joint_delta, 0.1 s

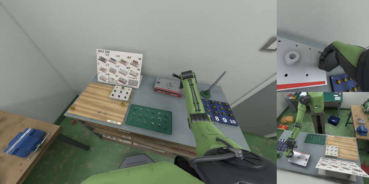R joints 32 29 74 -78 42, 606 -462 70, 2 -2 -100, 63 -78 3, 16, tips 15 32 124, 24 63 125, 7 62 125, -10 43 56. Torso joints 748. Base. Camera 126 -12 648, 63 -10 -77, -15 -99 0

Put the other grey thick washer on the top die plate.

R497499495509497485t501510498i499495498m500496498r500500501 B500500500
